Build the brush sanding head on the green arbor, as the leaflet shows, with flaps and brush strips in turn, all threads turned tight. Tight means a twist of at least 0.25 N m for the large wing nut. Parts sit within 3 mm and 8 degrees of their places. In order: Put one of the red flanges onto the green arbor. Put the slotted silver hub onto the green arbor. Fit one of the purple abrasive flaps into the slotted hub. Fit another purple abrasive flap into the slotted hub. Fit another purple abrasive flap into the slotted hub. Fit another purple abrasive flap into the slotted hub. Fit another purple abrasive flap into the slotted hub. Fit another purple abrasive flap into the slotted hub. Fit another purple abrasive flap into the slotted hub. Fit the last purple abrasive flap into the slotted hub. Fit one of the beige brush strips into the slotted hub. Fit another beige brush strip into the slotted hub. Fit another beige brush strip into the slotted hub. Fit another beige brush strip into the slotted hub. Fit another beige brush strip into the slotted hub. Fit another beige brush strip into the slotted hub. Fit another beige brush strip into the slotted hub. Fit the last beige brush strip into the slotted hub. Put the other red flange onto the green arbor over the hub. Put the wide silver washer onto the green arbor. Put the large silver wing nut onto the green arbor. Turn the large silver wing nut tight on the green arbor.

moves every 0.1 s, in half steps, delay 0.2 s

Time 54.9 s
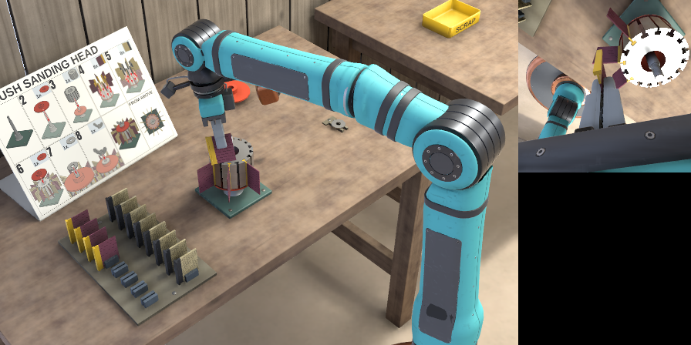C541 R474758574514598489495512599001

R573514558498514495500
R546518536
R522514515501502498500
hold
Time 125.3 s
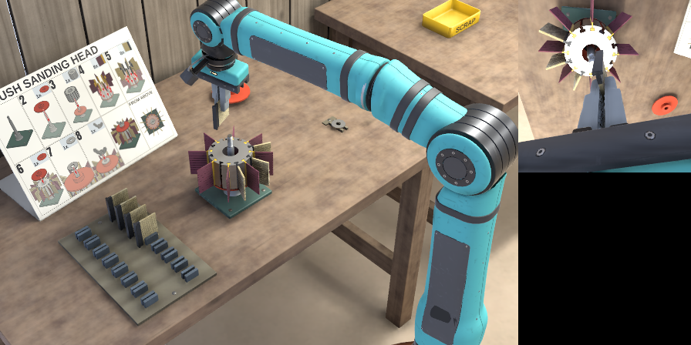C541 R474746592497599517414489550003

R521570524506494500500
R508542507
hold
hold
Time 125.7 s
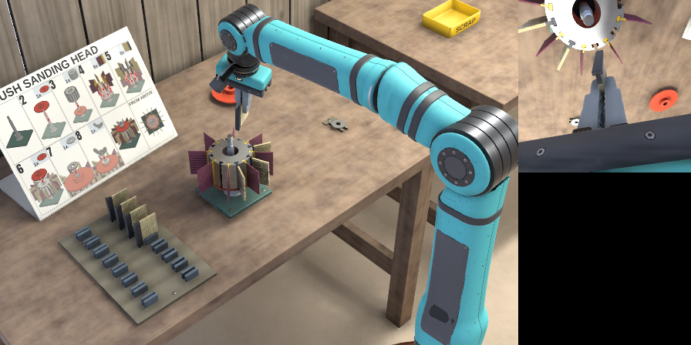C541 R483758603495598521411486543003

hold
hold
R502512496
R502522494498502499500
R503522493496502498500
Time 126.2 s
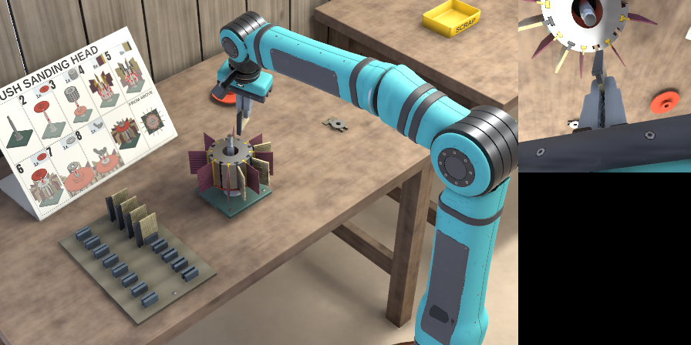C541 R483761604495597522411486542003

R502514494492502499500
R500510500480500496500
R500512506471500492500
R499510508473500493500
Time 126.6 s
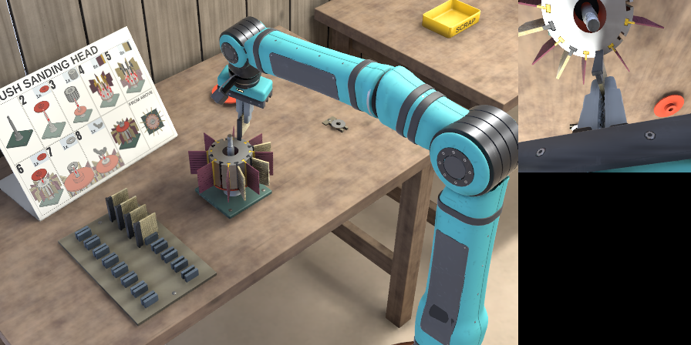C541 R483764603496598520411487543003

hold
hold
hold
R501498498
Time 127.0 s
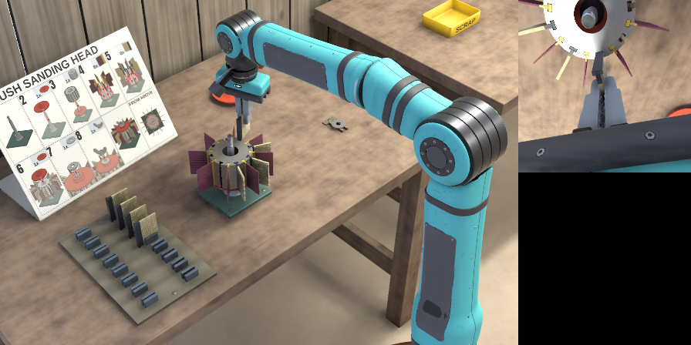C541 R483766604499600507411496545003

hold
R500510500496500500500
R500528504489500500500
R500552504486500498500
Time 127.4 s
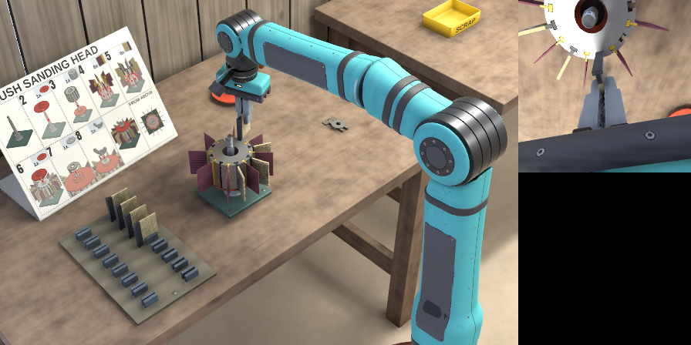C541 R483766604499600506411496545003

R503572503
R502572501
R503560499500502500500
R503542499
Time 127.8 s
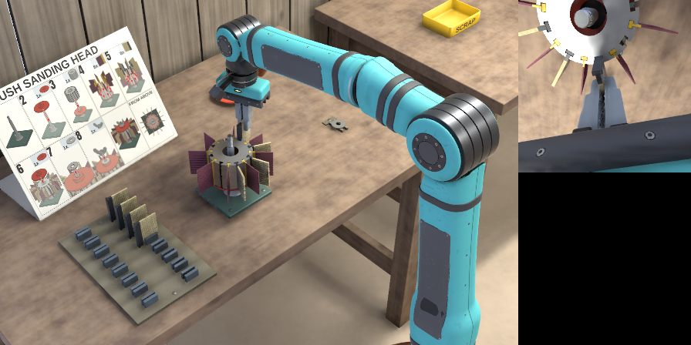C541 R483773605500600500411500545003

R503522499
R503508499500500500510
hold
hold
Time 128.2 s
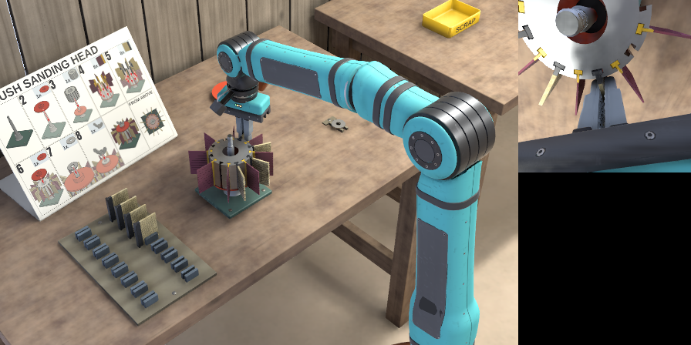C541 R483782605500600500411500545003

hold
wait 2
R501464498
R498428495
R484388481502506501500
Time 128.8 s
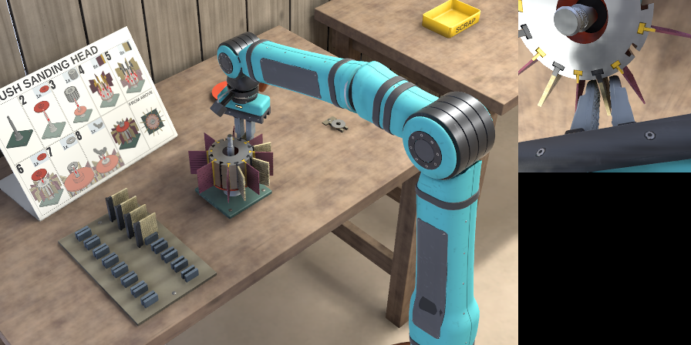C541 R483782605500600499411500545013

R465378460500512500500
R431398426500518500500
R402432397500522500505
R381474378500524500500
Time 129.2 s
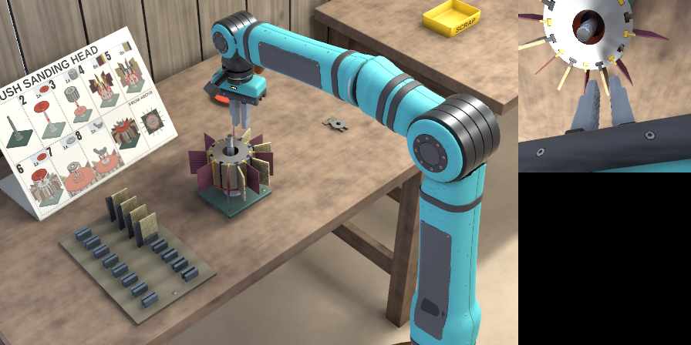C541 R480766601500600500413500549013

R374504369500524500500
R374530369497524501500
R376548369497524501500
R379562373497524501500
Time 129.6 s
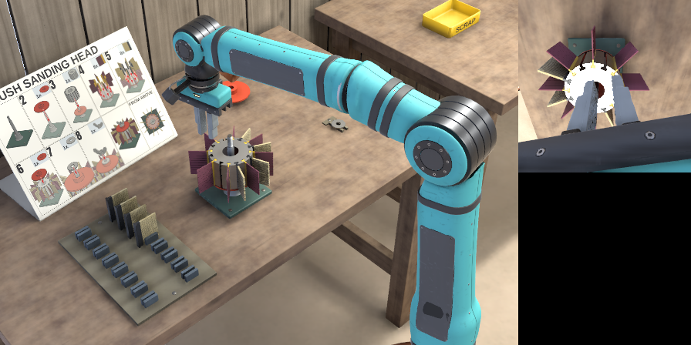C541 R461761582500600501420500560018

R384572377499524502500
R394582385499524502500
R407586399499520502500
R436580430497514501500
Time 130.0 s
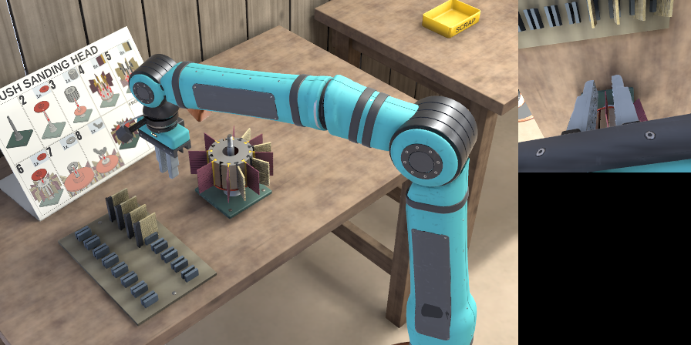C541 R440771562500600501429500571018

R463566459
R487540484
hold
R502504496
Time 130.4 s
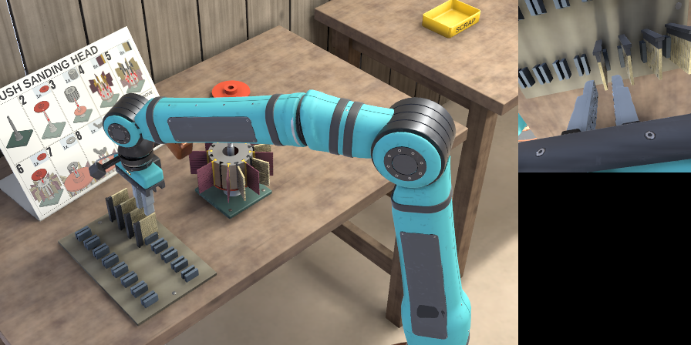C541 R429784551500600500435500576018

hold
hold
R503524499
R504548500502502501500
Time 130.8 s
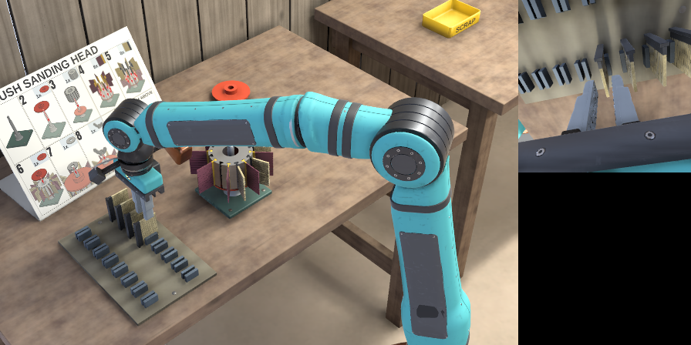C541 R429785550500600500435500576018

R504558500
R503544499
R503522499
R503508499500500500482
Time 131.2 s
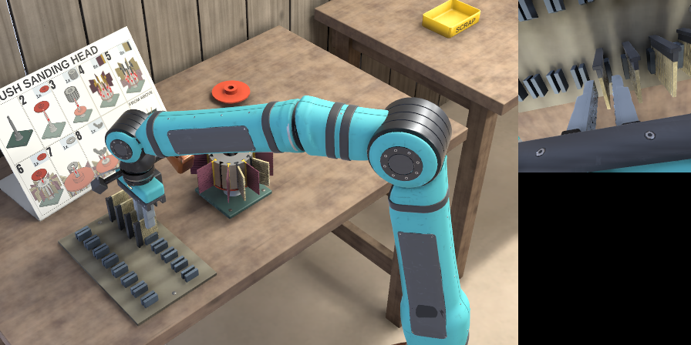C541 R429793550500600500436500577018

hold
hold
hold
R502492501
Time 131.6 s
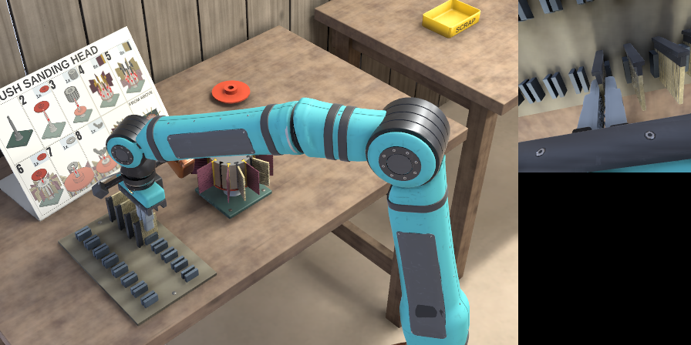C541 R429795550500600500436500577003

R502468501
R505438504500496500500
R517402518504480502500
R532380539506460500500
R554378568511442500500
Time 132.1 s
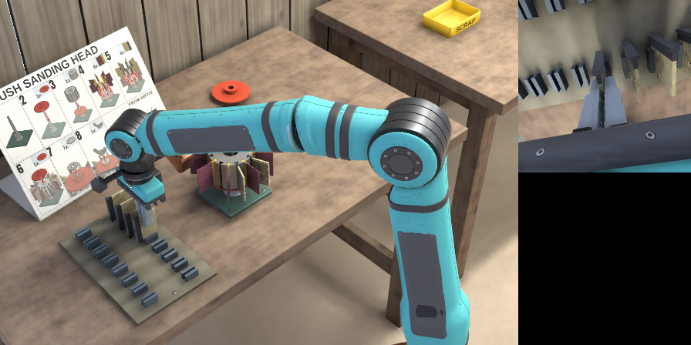C541 R429789550500600500435500576003

R572390592513432501500
R584412612514426502500
R591428621516424504500
R596442626516424504500
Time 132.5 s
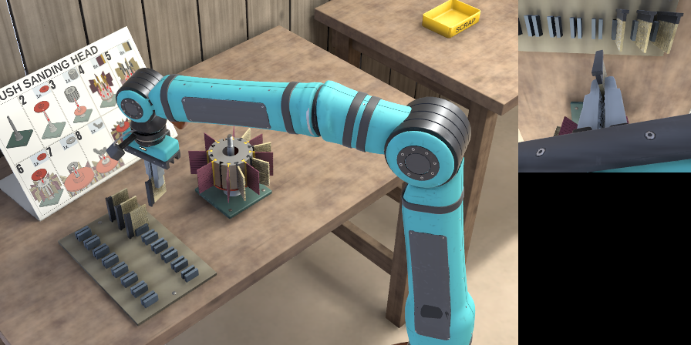C541 R436772559499600504417497555003

R598452629515424506500
R598462629514424508500
R597472628513426510500
R592484620511436511500
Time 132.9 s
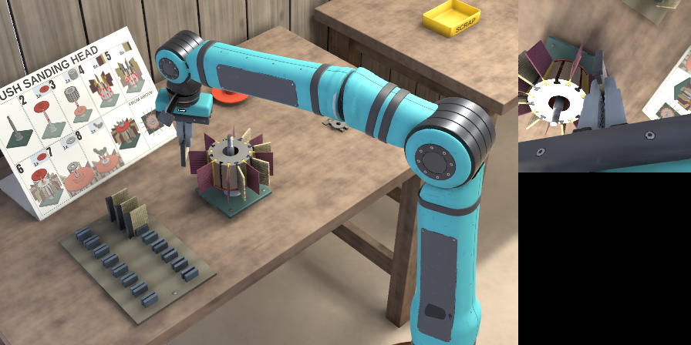C541 R453761582492599511401491509003

R580496604510448508500
R558510574507466505500
R535518542
R515516517
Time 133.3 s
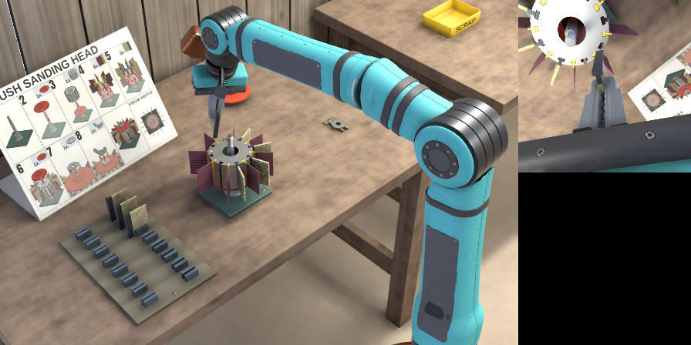C541 R468759601482598512405486472003

hold
hold
hold
R503512497
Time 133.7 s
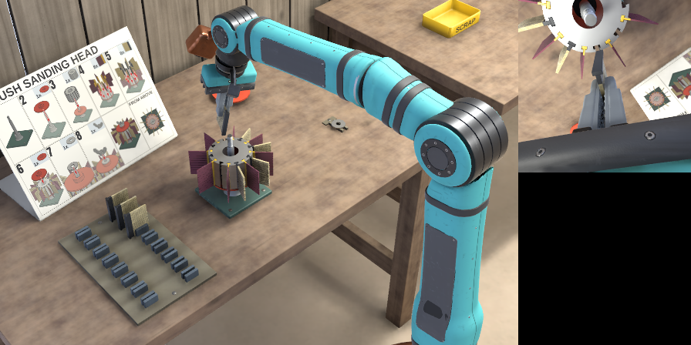C541 R470761605482598512406486467003

R503522497500502500500
R506522496498502499500
R506514496496502494500
R501510498490500483500
R494510504485500474500
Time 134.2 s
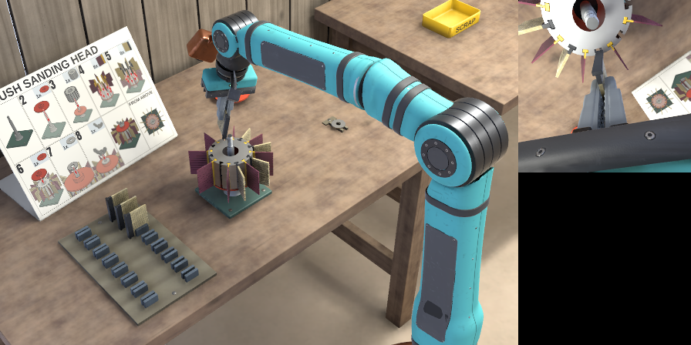C541 R471764605482598512406486468003

R492512503485500474500
hold
hold
hold
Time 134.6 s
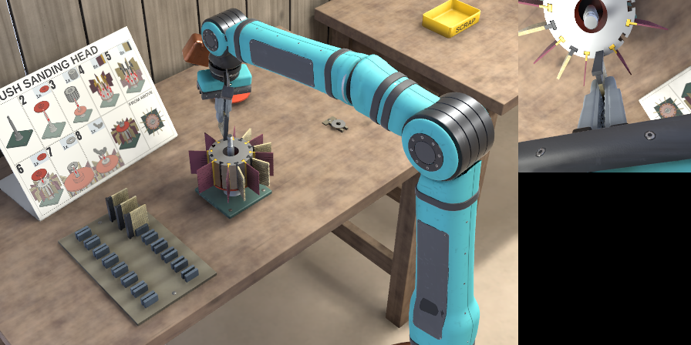C541 R470766606493600505405495469003

R503496499
hold
R500508500496500498500
R497526501492500493500
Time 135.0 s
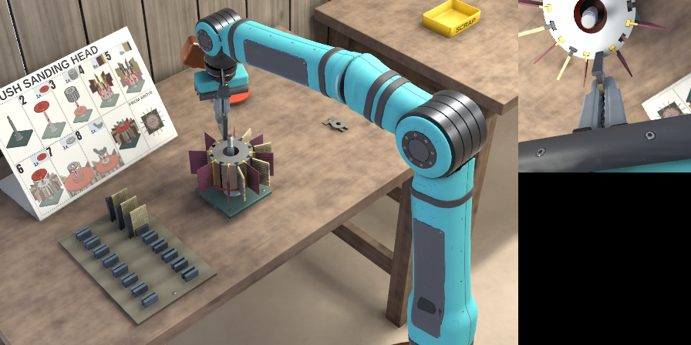C541 R470766606495600504405497469003

R497550503491498490500
R497572501
R500576500
R503562499
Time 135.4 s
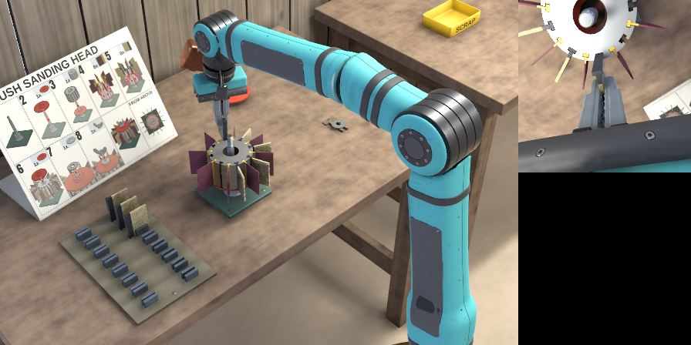C541 R469770606498600501405499469003

R503540499
R503522499
R501508498500500500510
hold
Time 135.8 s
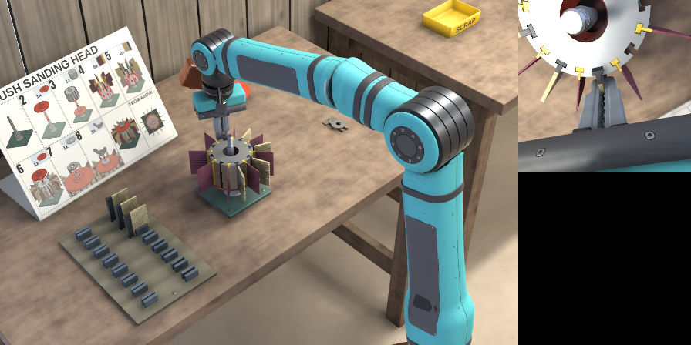C541 R469780606500600500405500469003

hold
hold
R503498499
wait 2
R503472499
R499448497500502500500
